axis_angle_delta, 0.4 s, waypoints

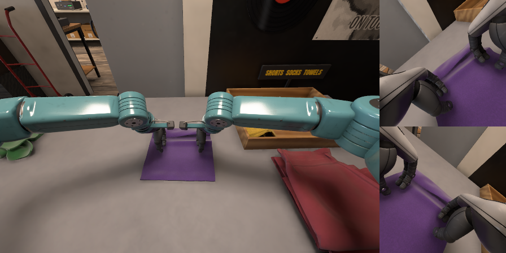R 537 -38 858, -20 10 -97, 98 0 -20, 23, tips 15 29 124, 21 67 125, 5 67 125. L 537 103 859, -20 -10 -97, -98 -1 20, 22, tips 15 -28 124, 21 -64 125, 4 -66 125. Base. Head 0 43. Camera 187 0 1282, 73 0 -68, 0 -100 0

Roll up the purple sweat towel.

right position: -0.4 0.0 -0.8; rotation: 0.00 1.00 0.02 2.7; gripper: 1.9; thumb: -0.1 -0.2 0.1; index: 0.0 -0.1 0.0; middle: 0.0 -0.1 0.0
left position: -0.4 0.0 -0.8; rotation: -0.02 1.00 0.01 2.4; gripper: 2.4; thumb: 0.0 0.1 0.1; index: 0.0 -0.2 0.1; middle: 0.0 0.0 0.0
base: 0.0 0.0 0.0
head: -0.2 0.0
